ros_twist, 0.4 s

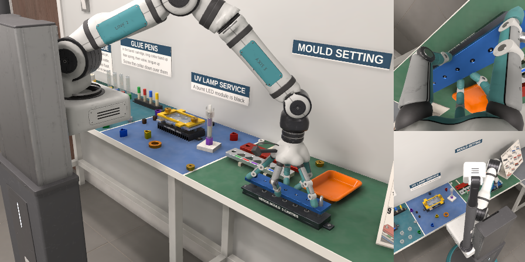R 408 -504 58, -4 0 -100, 100 1 -4, 53, tips 0 -36 145, 106 -34 135, 17 29 145, -17 29 145, -110 -36 131. Base. Camera -470 -1050 633, 64 67 -37, 72 -69 1

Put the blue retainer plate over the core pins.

twist: {linear: {x: 0.000, y: 0.000, z: -0.023}, angular: {x: 0.00, y: 0.00, z: 0.00}}
gripper: {position: 0.038}
thumb: {thumb_x: 0.000, thumb_y: 0.000, thumb_z: 0.000}
index: {index_x: 0.000, index_y: 0.000, index_z: 0.000}
middle: {middle_x: 0.000, middle_y: 0.000, middle_z: 0.000}
ring: {ring_x: 0.000, ring_y: 0.000, ring_z: 0.000}
little: {little_x: 0.000, little_y: 0.000, little_z: 0.000}
cmd_vel: {linear: {x: 0.000, y: 0.000}, angular: {z: 0.000}}
